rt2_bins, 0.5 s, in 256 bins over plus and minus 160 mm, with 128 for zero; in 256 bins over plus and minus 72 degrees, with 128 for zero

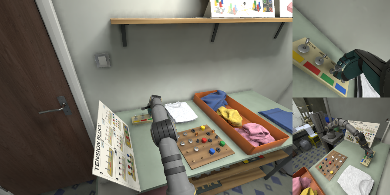R 699 -82 868, 0 0 -100, 99 -13 0, 21, tips 13 22 104, 20 56 105, 5 56 105. Base. Camera 26 135 1482, 80 -22 -56, -27 -96 0

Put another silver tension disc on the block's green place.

0 127 128 127 128 128 128 235 126 128 128 128 128 128 128 128 128 128 128 128
